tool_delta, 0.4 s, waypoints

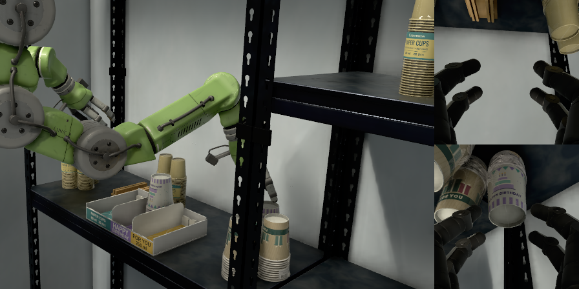R 126 384 1062, 41 91 4, -9 0 100, 54, tips 19 -35 147, 18 35 147, -18 35 147, -18 -35 147. L -331 310 1419, 47 70 55, -76 0 65, 59, tips 18 38 147, 18 -37 147, -18 -38 147, -18 38 147. Base. Camera 1215, 1 25 97, 100 -5 0

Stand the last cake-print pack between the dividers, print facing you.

R498500528500513501499t500500500i500500500m500500500r500500500 L500500500500500500501t500500500i500500500m500500500r500500500 B500500500
